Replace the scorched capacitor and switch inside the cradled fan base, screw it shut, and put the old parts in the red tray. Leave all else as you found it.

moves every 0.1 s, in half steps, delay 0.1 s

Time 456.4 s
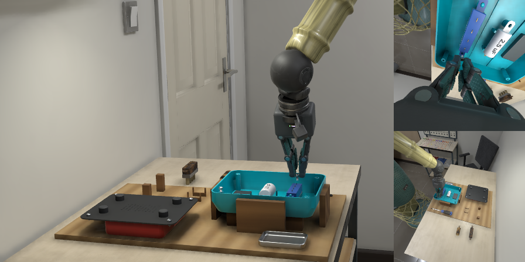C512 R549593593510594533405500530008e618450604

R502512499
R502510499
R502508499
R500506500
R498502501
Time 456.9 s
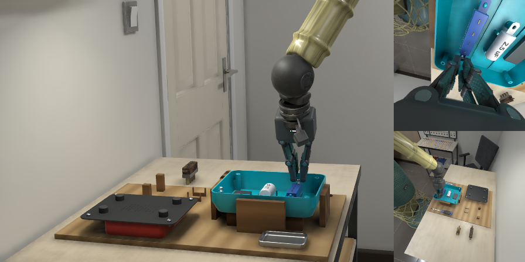C512 R550596593510594533405500530008e617451603

hold
hold
R498500501
hold
hold
hold
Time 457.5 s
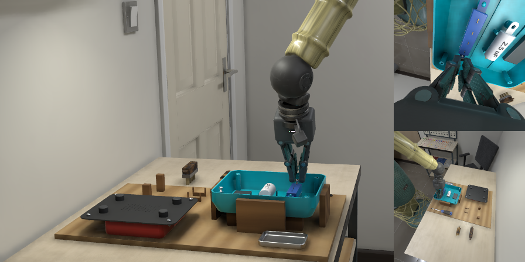C512 R549596593510594533405500530008e616451603

hold
R502500499
R502502499
R502506499
R500508500
R499506498
hold
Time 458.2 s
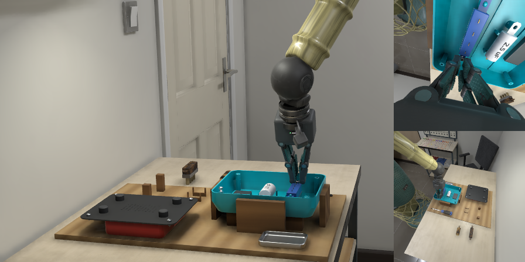C512 R549597593510594533405500530008e616452602

R500500500
hold
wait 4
R499500498500500500510
hold
hold
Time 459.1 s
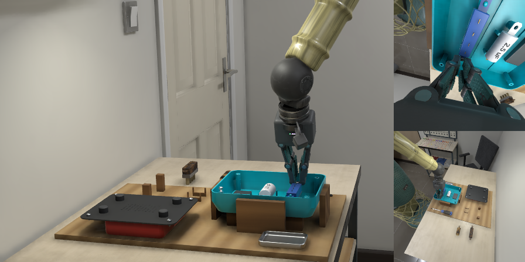C512 R549597593510594533405500530009e615452602

hold
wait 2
R502486499
R500472500
R497466499
R492468496500494500500
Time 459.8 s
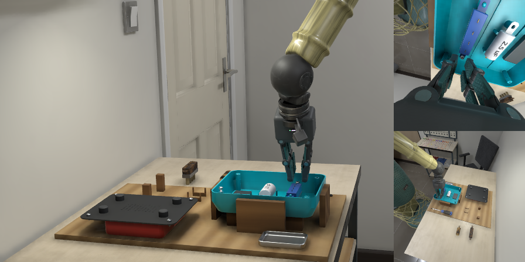C512 R549595593510594533405500530018e617451602

R477474488498466501500e510494524
R463482483496436501500e500498544
R453490479496416499500e490502560
R450496476496404499500e481508571
R448500475496400499500e474514584
